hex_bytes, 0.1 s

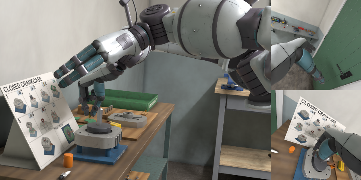R -138 342 1475, -4 100 2, -90 -4 43, 0, tips 22 44 152, 27 66 155, 9 56 78. L -143 143 1022, -78 61 13, 14 -3 99, 119, tips 21 14 152, 30 -130 154, 6 -130 154. Base. Camera 1380, 1 17 99, 100 -7 0

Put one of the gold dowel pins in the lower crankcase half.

8037F6871800800800FF17E67CD80D7F383380D800800800800800800800800800000800800800800800800800800800800800800
